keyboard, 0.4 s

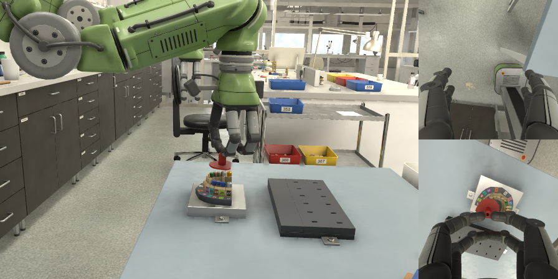R 45 197 697, -1 100 -1, -33 0 94, 7, tips 18 -12 131, 18 11 131, -18 6 130, -18 -5 130. L -53 141 1153, 0 100 0, 8 0 -100, 126, tips 18 74 147, 18 -74 147, -18 -74 147, -18 74 147. Base. Camera 298, 1 24 97, 100 -2 0

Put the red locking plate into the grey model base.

R> d4 f7 w17 x7
